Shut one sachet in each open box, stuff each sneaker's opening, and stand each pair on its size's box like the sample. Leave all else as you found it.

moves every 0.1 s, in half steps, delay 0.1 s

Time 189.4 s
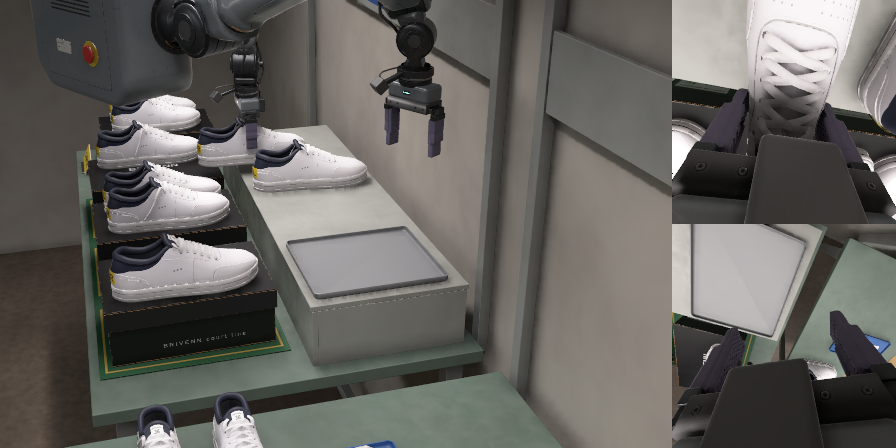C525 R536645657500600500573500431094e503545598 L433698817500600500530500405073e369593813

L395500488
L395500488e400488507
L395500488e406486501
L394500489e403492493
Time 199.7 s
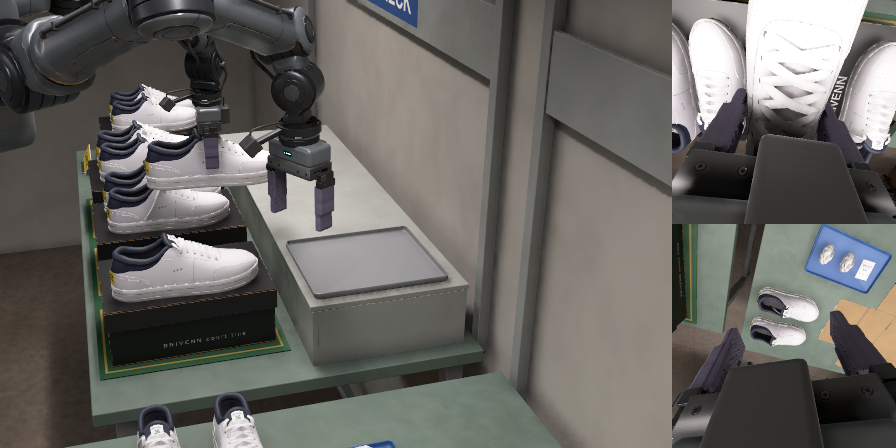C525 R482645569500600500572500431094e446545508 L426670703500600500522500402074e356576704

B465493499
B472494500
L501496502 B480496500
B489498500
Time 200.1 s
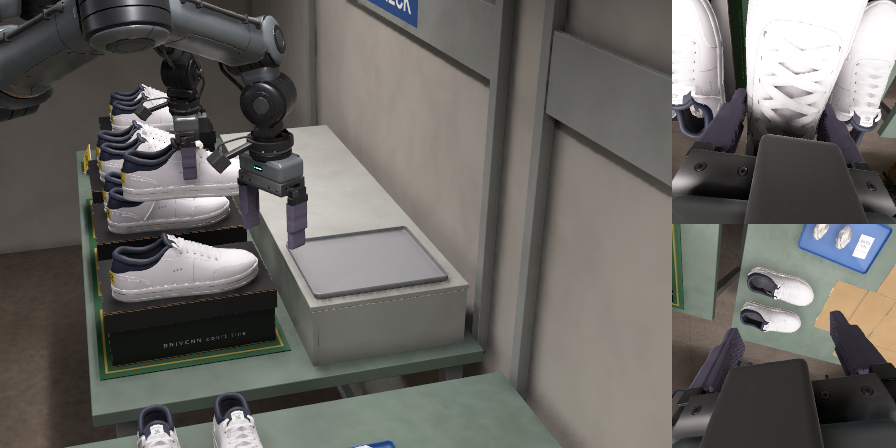C525 R474645556500600500572500430094e439545497 L418670690500600500522500402074e349576693

hold
hold
hold
hold
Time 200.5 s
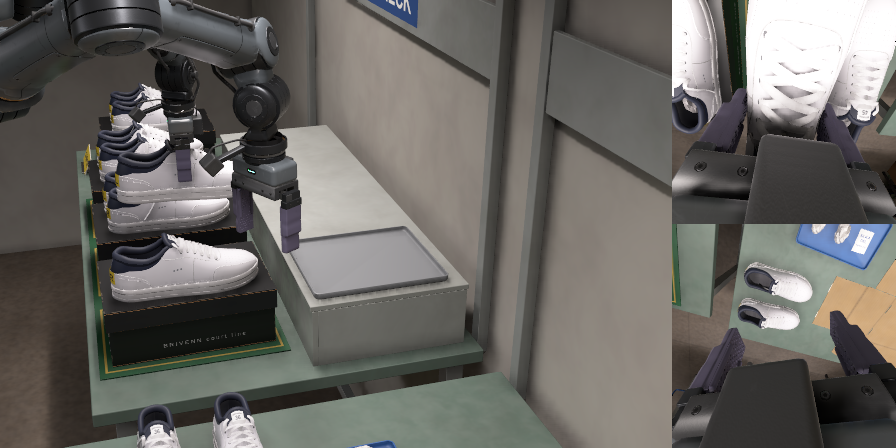C525 R473645555500600500572500430094e439545496 L418670689500600500522500402074e348576692

L496518493500498500500
L490542485500496500500
L483564477500494500500
L482576476500494500500
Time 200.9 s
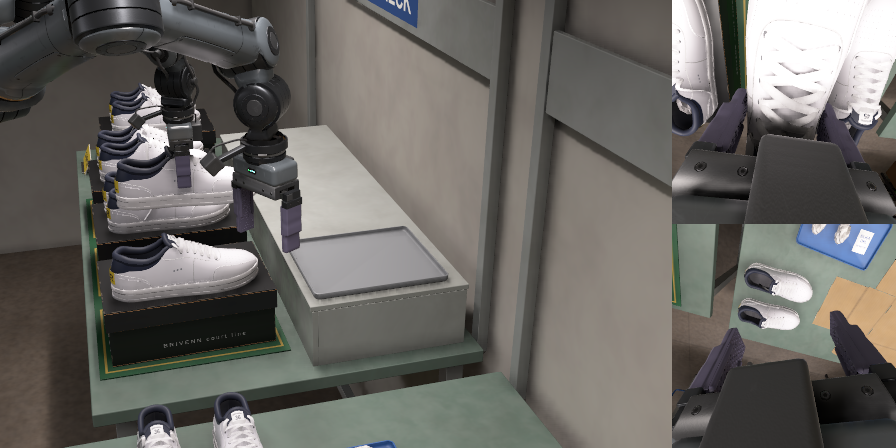C525 R473645555500600500572500430094e439545496 L416676686500600500524500403074e348581693

L481582474500494500500
L481580474500494500500
L483576477499494498500e501544494
L488570484e502538492
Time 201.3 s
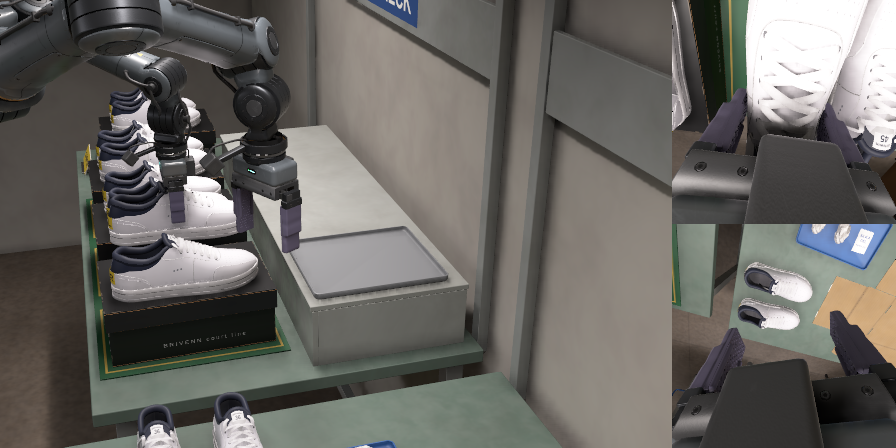C525 R473645555500600500572500430094e439545496 L412695681500600500528500404074e348593692

L495552492500498500500e507532488
L498536497500500500520e506522491
L503516501
L501506502500500500500
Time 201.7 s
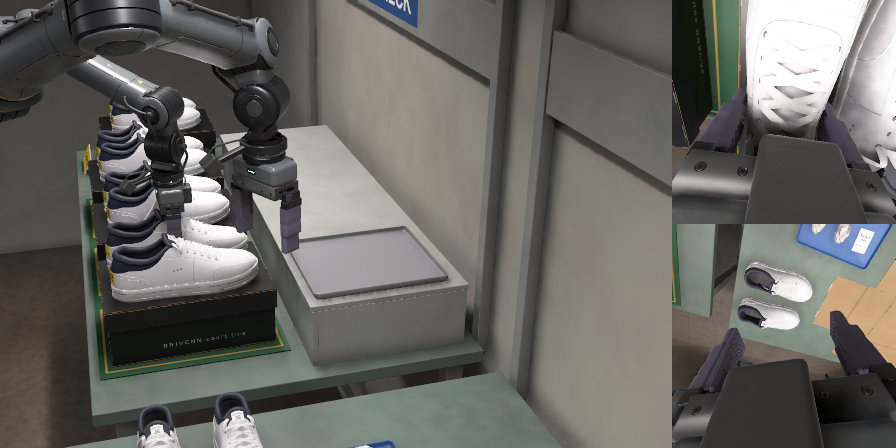C525 R473645555500600500572500430094e438545496 L411706679500600500530500405074e349598690

hold
hold
hold
hold
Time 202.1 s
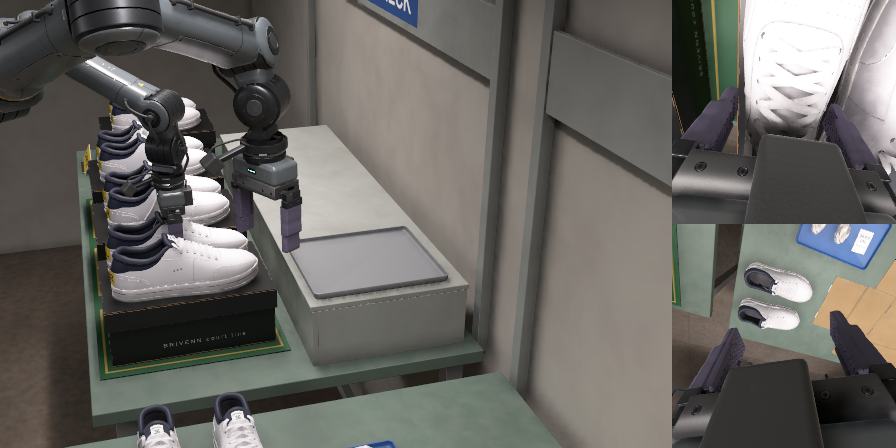C525 R473645555500600500572500430094e438545496 L411706679500600500530500405094e349598690

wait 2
L498470501
L498436501
L501410502
L499400498
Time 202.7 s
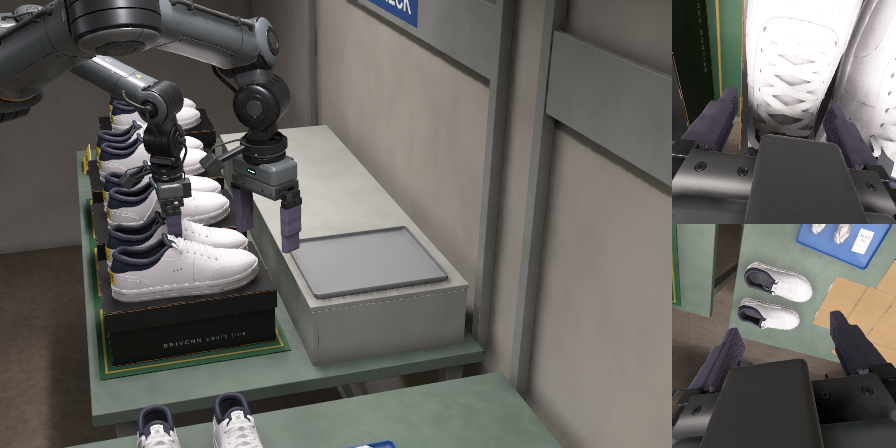C525 R473645555500600500572500430094e438545496 L411697679500600500530500405094e347591693

L493392497e485434521
L486392497e482418516
L480396494e478412514
L474406493e477412508
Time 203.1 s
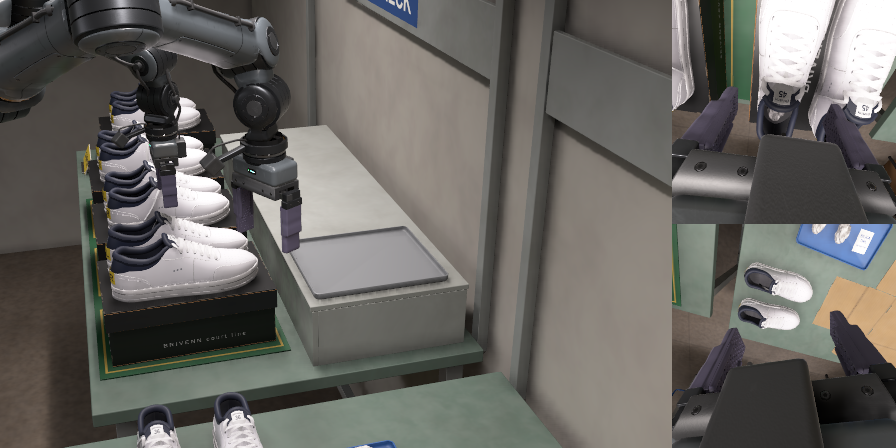C525 R473645555500600500572500430094e438545496 L409673679501600500530500405094e342574697

L474428493e477430505
L477452493
L488474496
hold
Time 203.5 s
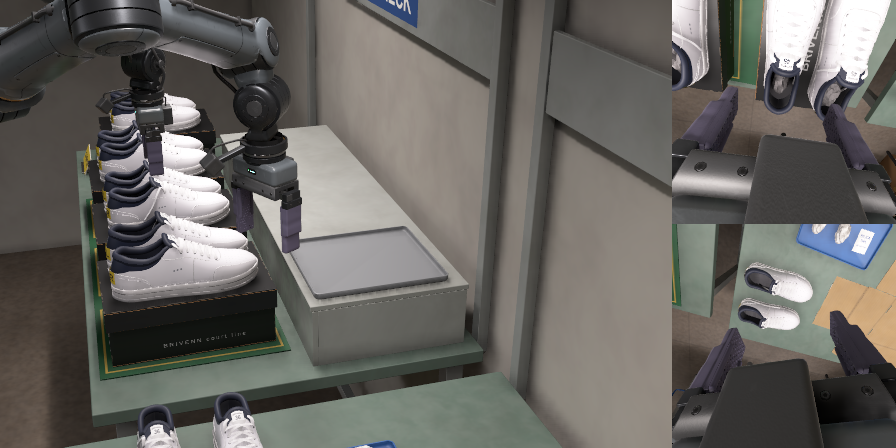C525 R473645555500600500572500430094e438545496 L404659677500600500530500405094e338564699

L500500500
hold
hold
hold
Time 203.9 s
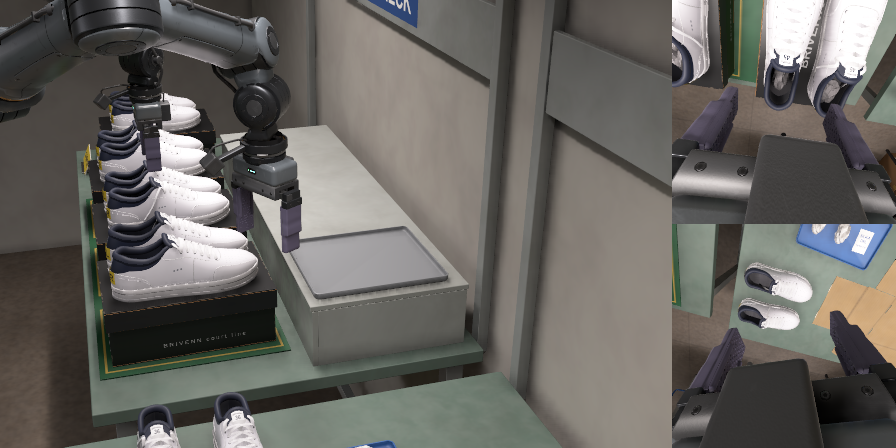C525 R473645555500600500572500430094e438545496 L403659677500600500530500405094e338564699

hold
hold
hold
hold
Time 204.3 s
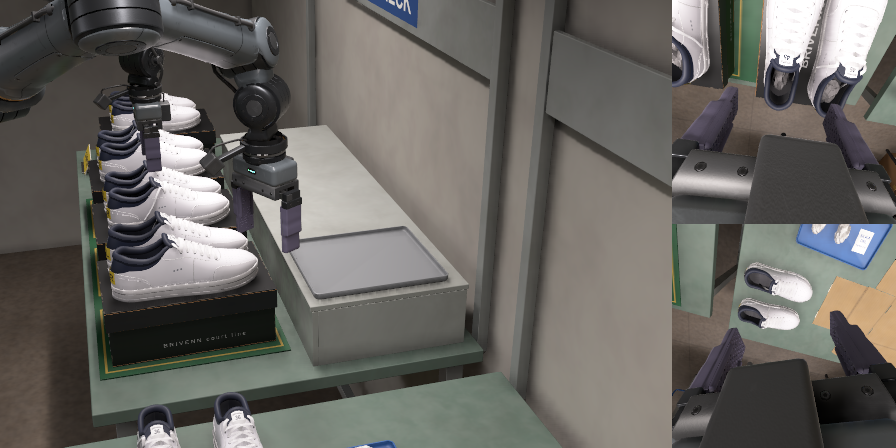C525 R473645555500600500572500430094e438545496 L403659677500600500530500405094e338564699

done
